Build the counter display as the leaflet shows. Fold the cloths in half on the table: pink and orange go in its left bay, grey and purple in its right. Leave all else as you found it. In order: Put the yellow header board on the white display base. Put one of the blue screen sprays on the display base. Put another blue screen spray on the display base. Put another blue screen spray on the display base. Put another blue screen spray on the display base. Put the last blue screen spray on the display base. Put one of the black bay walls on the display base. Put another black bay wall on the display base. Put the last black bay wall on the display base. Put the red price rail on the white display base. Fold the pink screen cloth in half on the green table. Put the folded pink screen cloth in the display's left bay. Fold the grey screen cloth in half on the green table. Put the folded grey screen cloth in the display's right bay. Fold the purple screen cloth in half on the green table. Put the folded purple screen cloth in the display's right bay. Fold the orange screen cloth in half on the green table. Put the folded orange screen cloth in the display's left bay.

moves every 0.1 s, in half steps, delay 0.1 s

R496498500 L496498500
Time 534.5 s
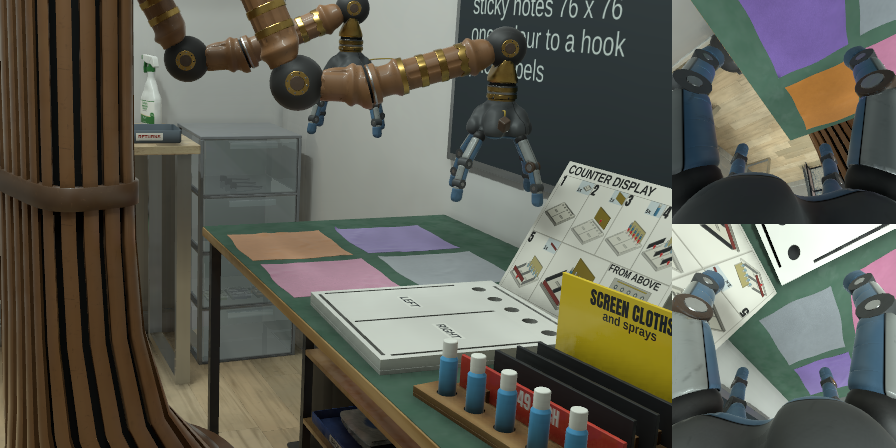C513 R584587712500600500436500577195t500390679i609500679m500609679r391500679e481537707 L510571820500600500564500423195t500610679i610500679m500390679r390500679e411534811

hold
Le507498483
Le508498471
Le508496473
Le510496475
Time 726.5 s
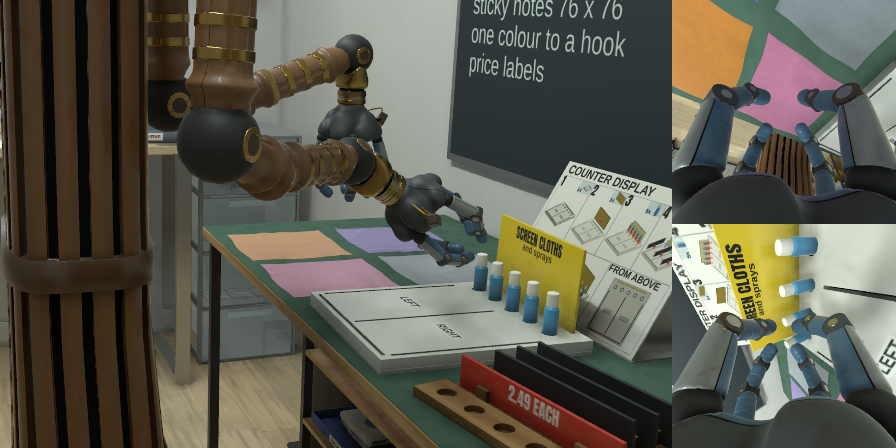C513 R565602658578555528441552562035t500472678i527500677m500527678r473500678e464545547 L510594731500600500600500510060t500540679i540500679m500460679r460500679e425546675

R521498439505522518500t500502501
R521498437507522519500t500504500i496500500m500497500r503500500
R521498437506524521500t500503498i496500498m500494497r505500497
R521498437504524520500t500509496i488500494m500486493r513500493
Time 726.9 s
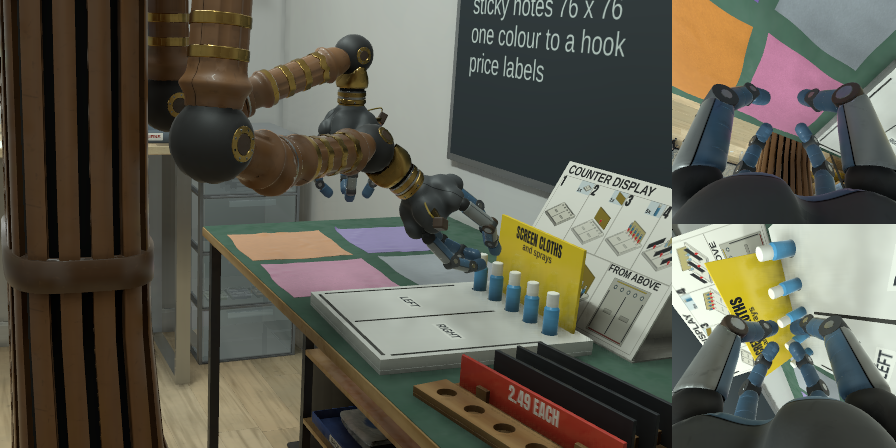C513 R570602644573565518446540574028t500476679i525500679m500524679r476500679e462544544 L510594731500600500600500510060t500540679i540500679m500460679r460500679e425546675

R523498440505522518500t500501500i499500500m500498500r502500500
R521498439505522518500t500504499i494500498m500494498r506500498
R523498438505522518500t500507496i489500494m500490494r511500494
R521498437505522518500t500497502i503500503m500505503r495500503
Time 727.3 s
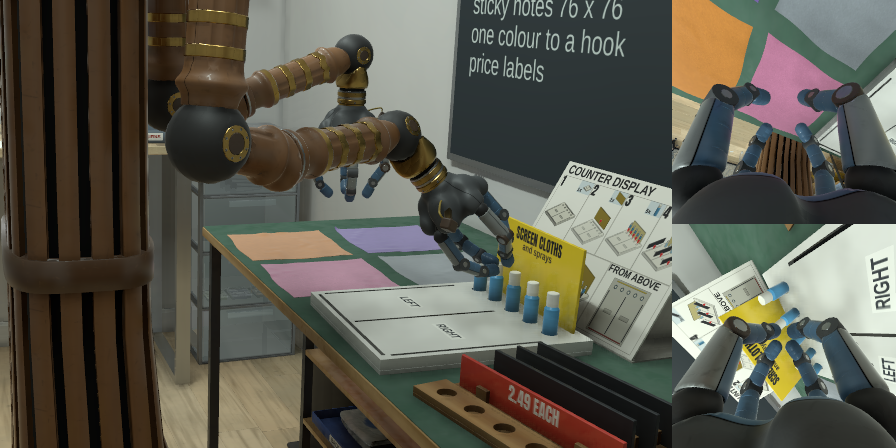C513 R574602630565575509454529584015t500481676i518500676m500516676r484500676e461544544 L510594731500600500600500510060t500540679i540500679m500460679r460500679e425546675

R523498438505522518500r491500505
R523498440504522520500i509500505m500510505
R523498438504524520500
R521498437505524518500
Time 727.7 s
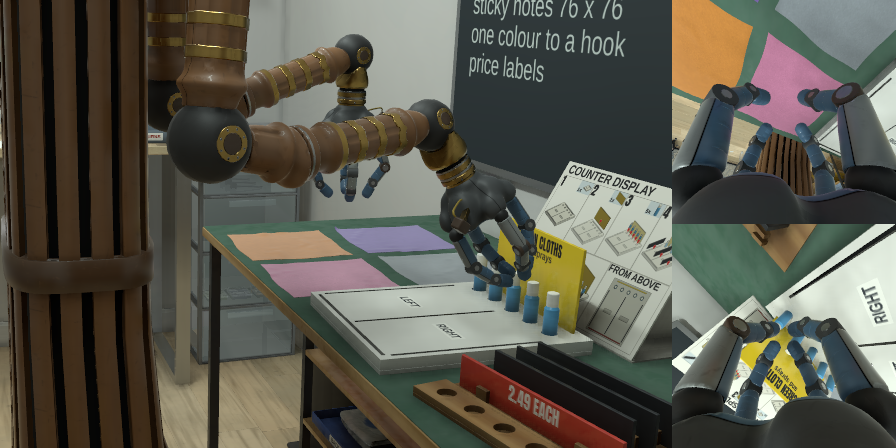C513 R579603616554584503466520592024t500478679i522500679m500522679r478500679e461544546 L510594731500600500600500510060t500540679i540500679m500460679r460500679e425546675

R521498437505522518500
R521498437504522520500
R521500437504522520500
R523500438505522518500
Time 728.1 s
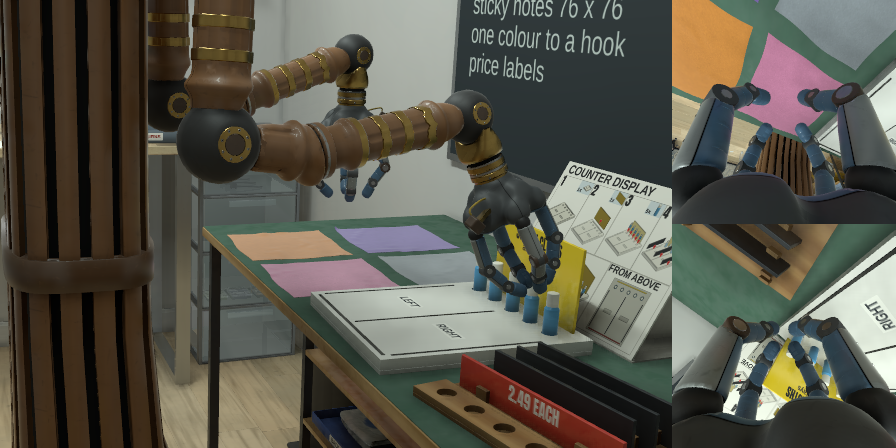C513 R583603602541591498480511597025t500477679i523500679m500522679r478500679e464545550 L510594731500600500600500510060t500540679i540500679m500460679r460500679e425546675

R523498438505522518500
R521498437505522518500
R521498437504522520500
R523498438504522520500
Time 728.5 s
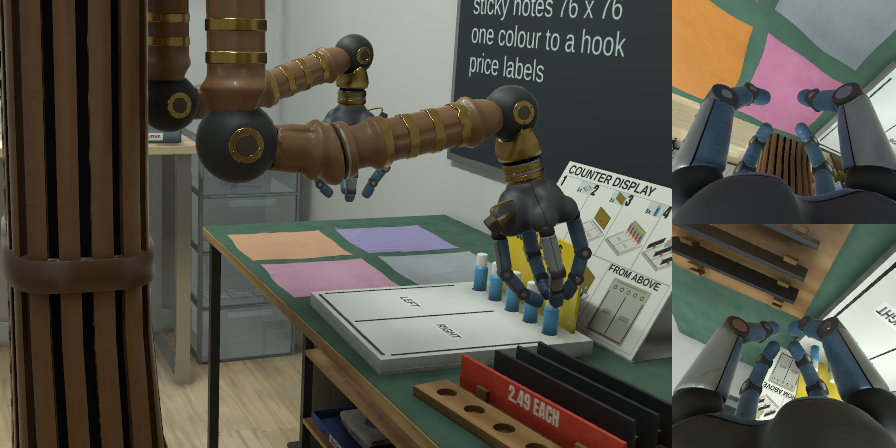C513 R588603588527596497495505600025t500477679i523500679m500522679r478500679e469546556 L510594731500600500600500510060t500540679i540500679m500460679r460500679e425546675

R523500438505522518500
R523500438505522518500
R523498438505522518500
R523500438505522518500
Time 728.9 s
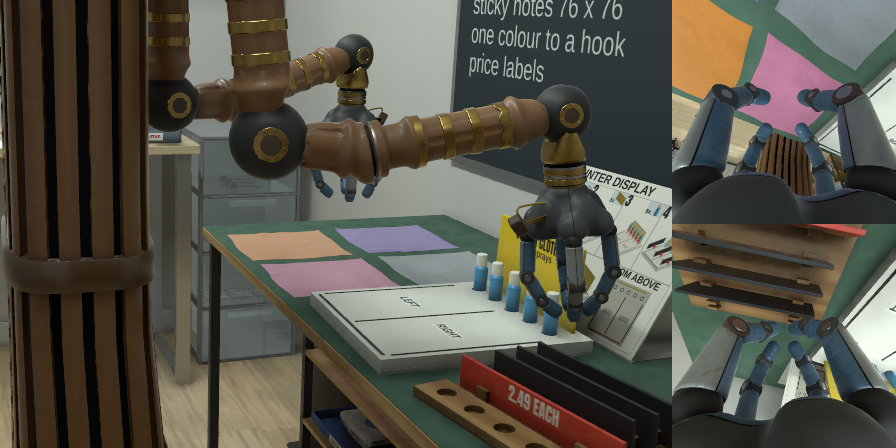C513 R592604574512599498512500599025t500477679i523500679m500522679r478500679e479545564 L510594731500600500600500510060t500540679i540500679m500460679r460500679e425546675

R523506440503520516500
R522516450501514512500
R521524461502508506500e542490525
R518528469500504502500
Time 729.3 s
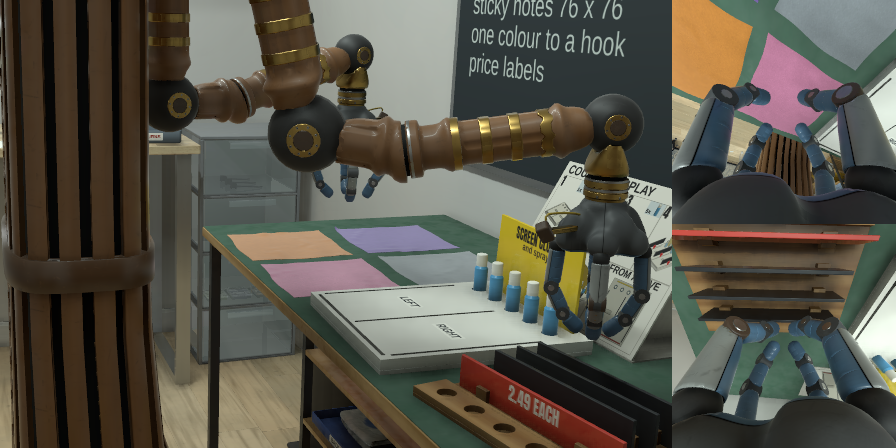C513 R597607562501600501525499597025t500477679i523500679m500522679r478500679e492543570 L510594731500600500600500510060t500540679i540500679m500460679r460500679e425546675

R516530479
R511524485
R507516488
R502506494
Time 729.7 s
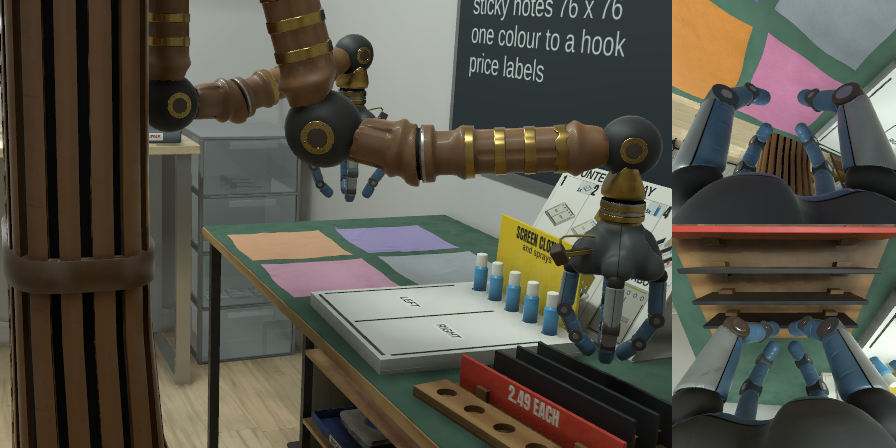C513 R601613557500600501526499597025t500477679i523500679m500522679r478500679e497542572 L510594731500600500600500510060t500540679i540500679m500460679r460500679e424546675

hold
hold
hold
hold
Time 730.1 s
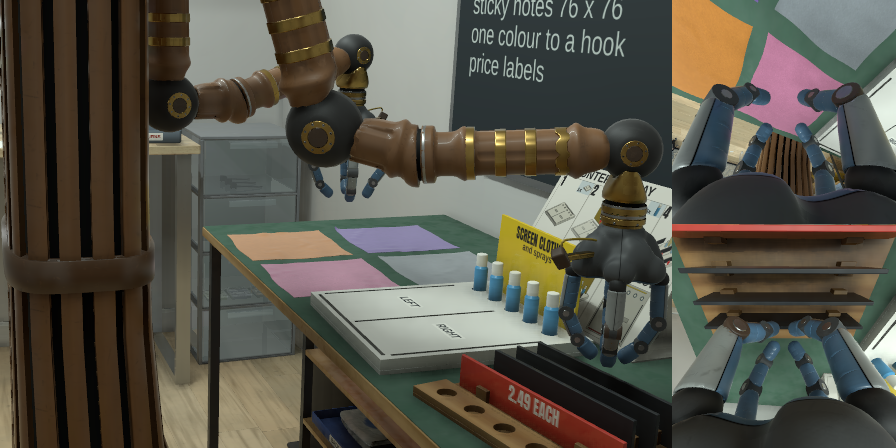C513 R601613557500600500526500597025t500477679i523500679m500522679r478500679e498542572 L510594731500600500600500510060t500540679i540500679m500460679r460500679e424546675

R498500500
hold
R498504500
R498512500
R498520500
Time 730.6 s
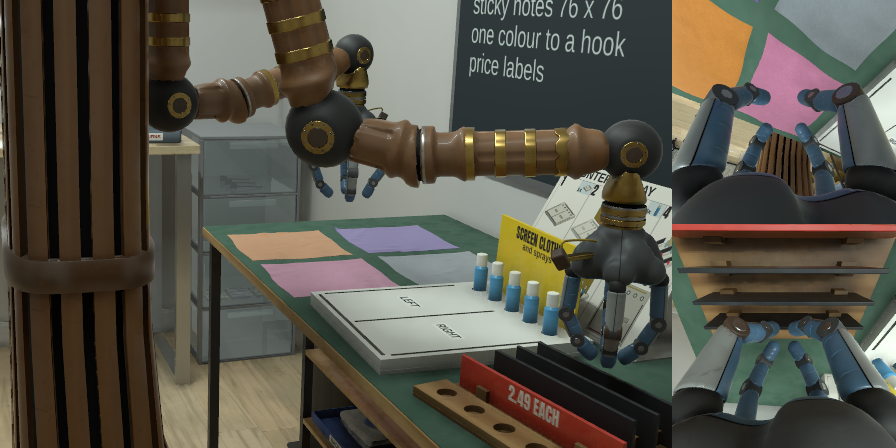C513 R601614557500600500526500597025t500477679i523500679m500522679r478500679e498542572 L510594731500600500600500510060t500540679i540500679m500460679r460500679e425546675

R498524500
R498526500
R498526500
R498520500
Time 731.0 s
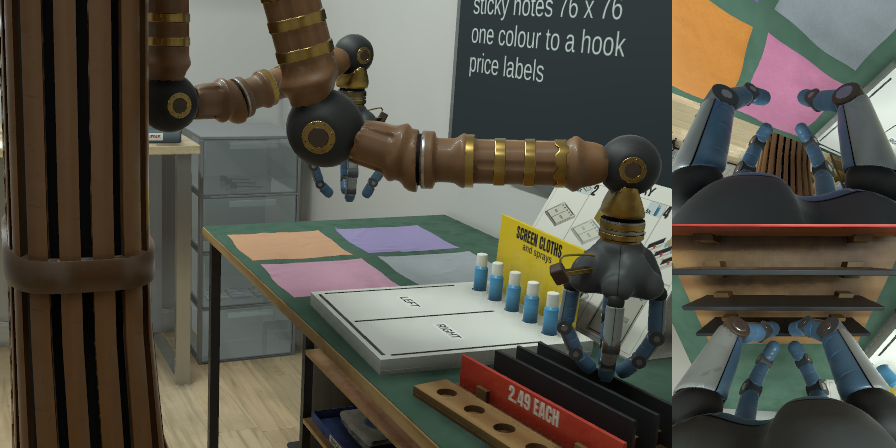C513 R601619557500600500526500597025t500477679i523500679m500522679r478500679e498542572 L510594731500600500600500510060t500540679i540500679m500460679r460500679e424546675

R498512500
R498506500
hold
hold
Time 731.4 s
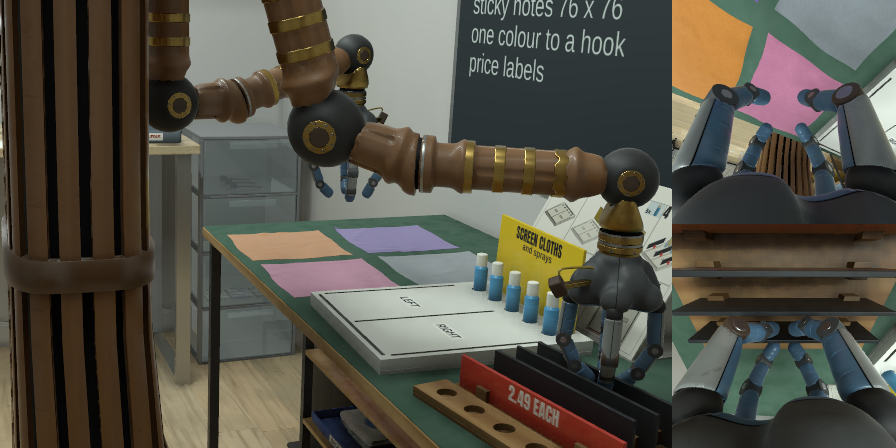C513 R601623557500600500526500597025t500477679i523500679m500522679r478500679e498542572 L510594731500600500600500510060t500540679i540500679m500460679r460500679e424546675

hold
hold
hold
R498498502
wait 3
Rt500505500i495500500m500495500r505500500
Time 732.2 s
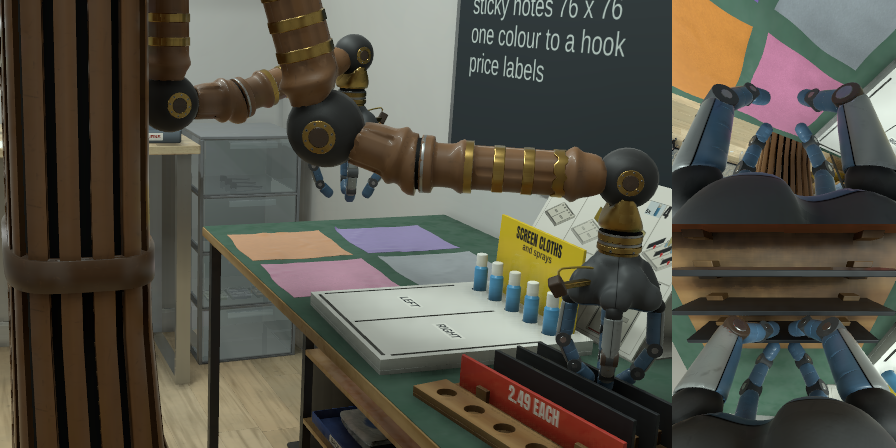C513 R601623557500600500526500597025t500477679i523500679m500522679r478500679e498542572 L510594731500600500600500510060t500540679i540500679m500460679r460500679e424546675

hold
Rt500506500i495500500m500495500r506500500
Rt500501500i495500500m500495500r506500500
Ri499500500m500495500r506500500
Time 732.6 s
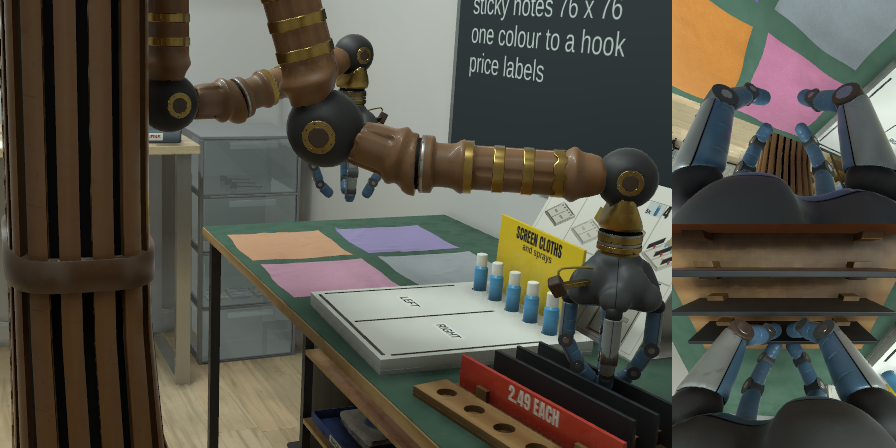C513 R601623557500600500526500597016t500482680i519500679m500518679r483500679e498542572 L510594731500600500600500510060t500540679i540500679m500460679r460500679e425546675

R498498500m500495499r506500499
R496500500m500494499r502500499
Rt500505497i493501496m500495497r507500496
R496498500t500513493i482501490m500485491r517500490
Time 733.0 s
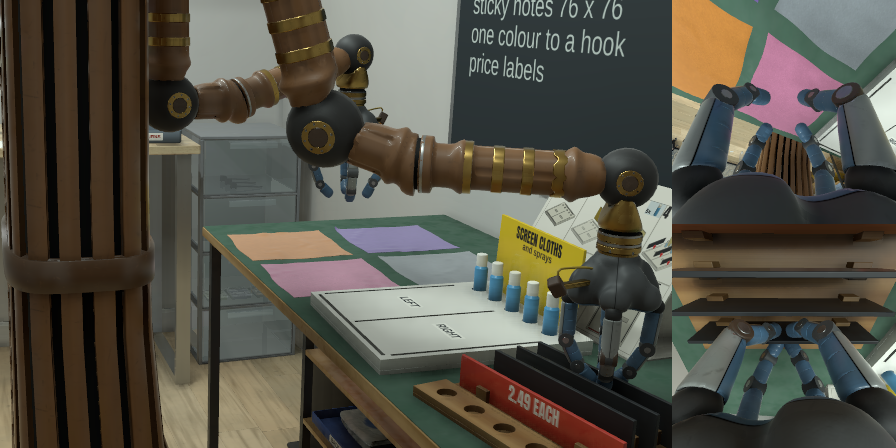C513 R601623557500600500526500597012t500481680i518499679m500513679r486500680e498542572 L510594731500600500600500510060t500540679i540500679m500460679r460500679e425546675

R496498498t500519489i472501483m501476484r526500483
Rt500520488i472501482m501473481r529499480
Rt500518489i476503484
Ri477504485r528497480
Rm501473481
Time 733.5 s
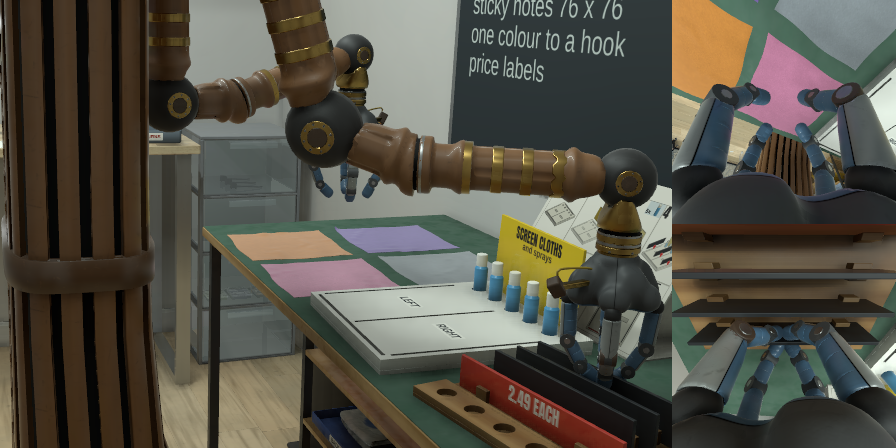C513 R600623557500600500526499597007t500485678i512497677m499512678r489501678e497542572 L510594731500600500600500510060t500540679i540500679m500460679r460500679e424546675

Ri477505485
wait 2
R498494500
R498492500i478506485r528496480
R498486500
R498480500
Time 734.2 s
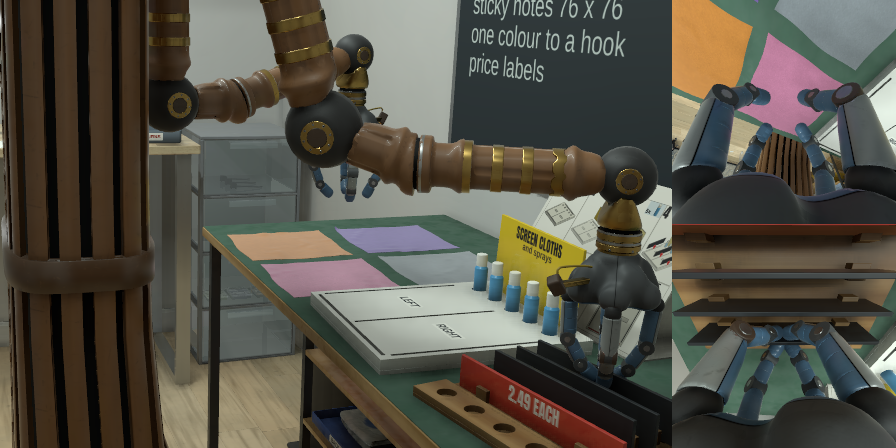C513 R600622557500600500526499597007t500485678i512497677m499512678r489501678e497542572 L510594731500600500600500510060t500540679i540500679m500460679r460500679e424546675

R498472500i478507485m501472480
R496464500
R496456500
R498448500i478508485m500472480r528495480
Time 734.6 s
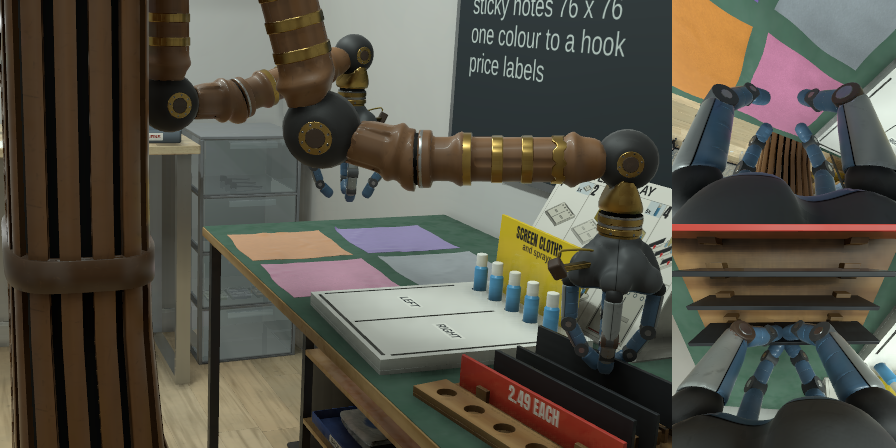C513 R600616556501600500526500597007t500485678i513497677m500512678r489501678e497542572 L510594731500600500600500510060t500540679i540500679m500460679r460500679e424546675

R496448502500496500500
R494452506500492500500i478509486
R487468509500486502500
R481484511500480502500
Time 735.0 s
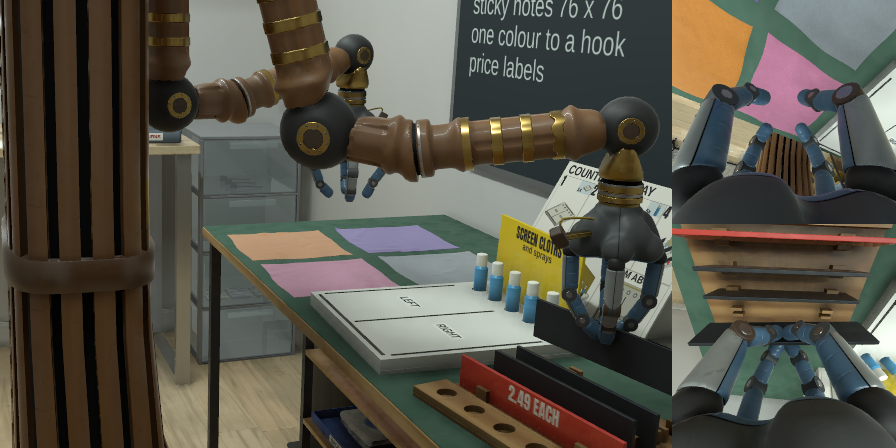C513 R599605557501600500521500598007t500485678i513498677m499512678r489501678e496542571 L510594731500600500600500510060t500540679i540500679m500460679r460500679e425546675

R477496510500478500500
R477498512500476500500t499517489i479510486r528494480
R477498514500474500500
R477498514502476500500
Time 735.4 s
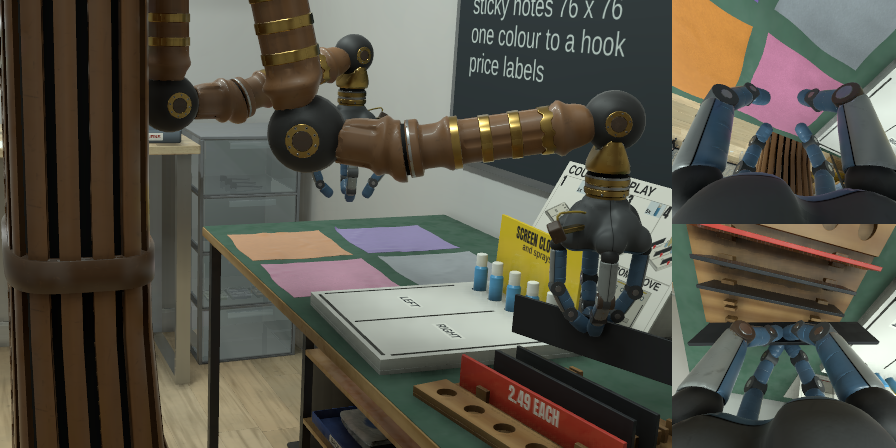C513 R595604560501600500503500600007t500485678i513498677m499512678r489501678e492543570 L510594731500600500600500510060t500540679i540500679m500460679r460500679e425546675

R477498512502476500500
R477498512500476500500
R477498512500476500500t499517489i479511486r528493480
R477498512500476500500
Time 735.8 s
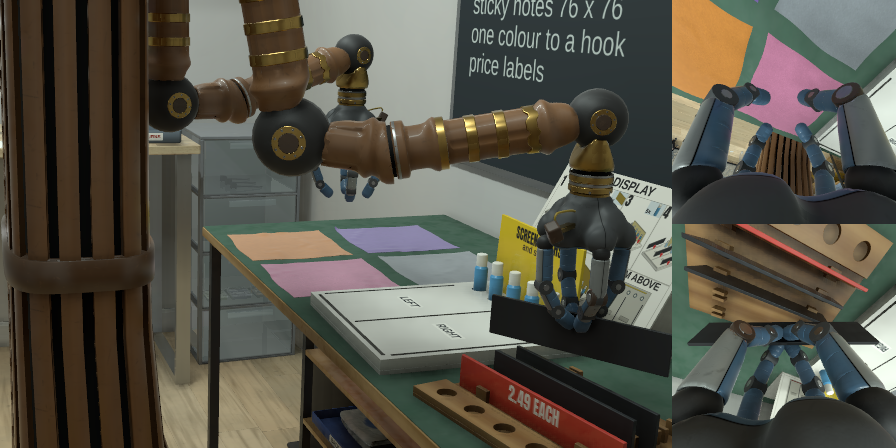C513 R590604563501600500485500599007t500485677i513498677m499512678r489501678e486544567 L510594731500600500600500510060t500540679i540500679m500460679r460500679e425546675

R477498514500476500500
R477500514502474502500
R477500512502474502500t499517490i479512487
R475498512500476500500
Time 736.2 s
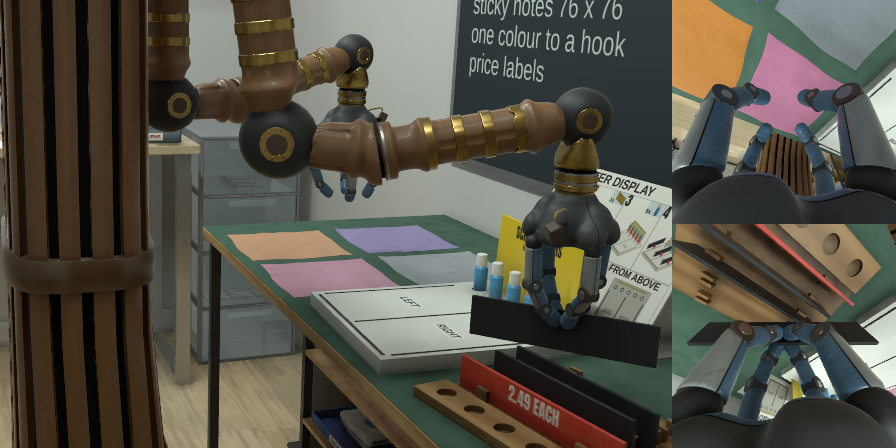C513 R585604566500600501465499594007t500485677i513498677m499512678r489501678e482545565 L510594731500600500600500510060t500540679i540500679m500460679r460500679e425546675

R477496512500476500500
R477498512500476500500t499517489i479513486m500471479r528492480
R477498512500476500500
R477498512502476500500t499517489
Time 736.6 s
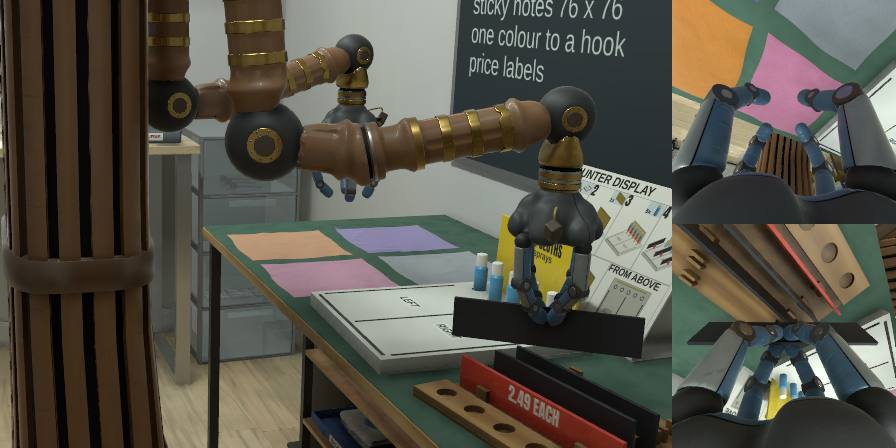C513 R581604569500600500448500586007t500485678i513498677m499512678r489501678e478546562 L510594731500600500600500510060t500540679i540500679m500460679r460500679e425546675

R477500512502476500500t499517489i480513486
R477498514500476500500t499517489i480514486
R477498514500476500500t499517489
R477500512500476500500t499517489m501471479
